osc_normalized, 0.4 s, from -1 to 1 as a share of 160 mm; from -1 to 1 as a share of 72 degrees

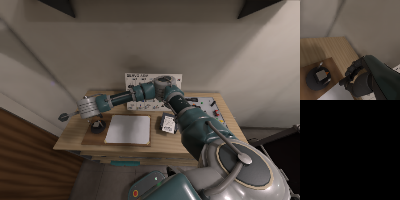R 551 71 198, 6 1 -100, 100 -2 6, 9, tips 14 35 124, 24 60 125, 6 60 125, -10 43 56, -22 42 51. Base. Head -29 50. Camera 122 -40 704, 56 -31 -77, -49 -87 0

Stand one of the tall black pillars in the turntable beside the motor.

[0.192, 0.465, -0.060, 0.003, -0.010, 0.111, 1.00, 0.000, 0.000, 0.000, 0.000, 0.000, 0.000, 0.000, 0.000, 0.000, 0.000, 0.000, 0.000, 0.000, 0.000, 0.000, 0.000, 0.000, 0.000, 0.000, 0.000]
